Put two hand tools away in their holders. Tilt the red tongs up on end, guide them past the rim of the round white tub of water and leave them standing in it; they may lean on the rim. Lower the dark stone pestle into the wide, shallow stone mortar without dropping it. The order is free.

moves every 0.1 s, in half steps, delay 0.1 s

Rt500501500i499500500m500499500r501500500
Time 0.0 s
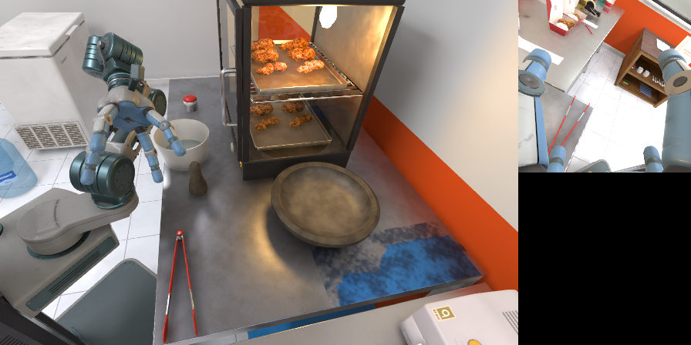C544 R443586346527544414405529485160t500407658i593500658m500593658r407500658e416609440

R501502504501496502500t500512500i488500500m500488500r512500500
R501504513505488505500e463488500
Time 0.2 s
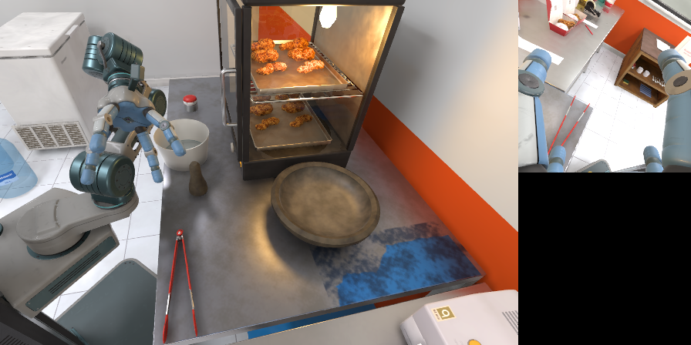C544 R443586346527544414405529485160t500408658i592500658m500592658r408500658e416609440

R502504523508478508500t500511499i489500499m500489499r511500499e437484497
R502506530509472511500t500511499i490500499m500490499r510500499e421476495
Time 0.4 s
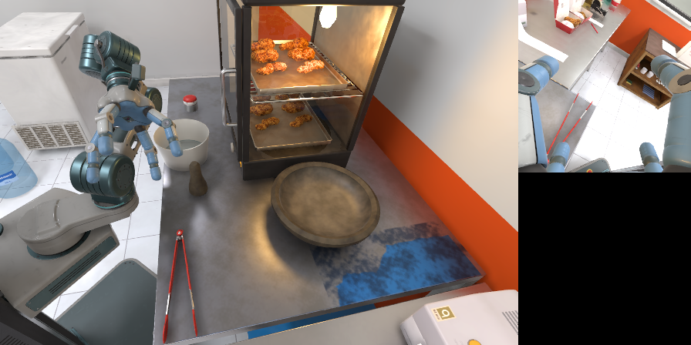C544 R444587348531546417406527480145t500418658i582500658m500582658r418500658e413608440

R503508534510468515500t500512500i489500500m500489500r511500500
R505510535510466515500t500512500i488500500m500488500r512500500
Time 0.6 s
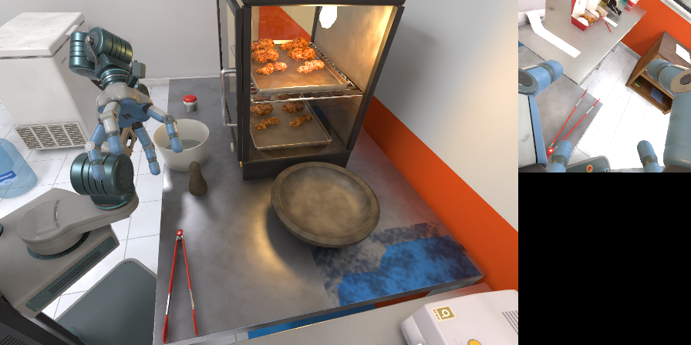C544 R444588352538551423407523470132t500425657i577500657m500577657r424500657e404606440

R505512535511466513500t500513500i488500500m500488500r512500500
R505514535511466513500t500512500i488500500m500488500r512500500
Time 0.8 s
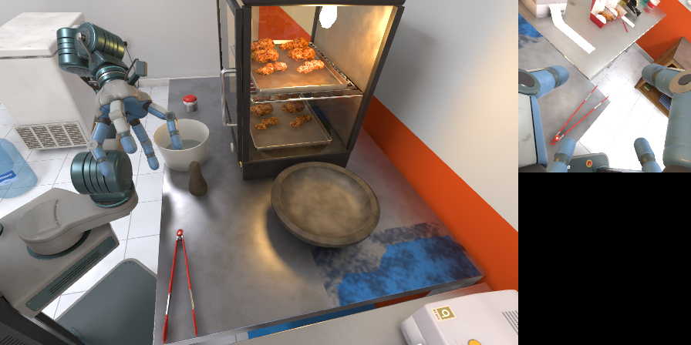C544 R445589356544556430411520459117t500433657i569500658m500569658r431500658e396601440

R505514535510466515500t500512500i488500500m500488500r512500500
R505516535510466515500t500505500i489500500m500489500r511500500
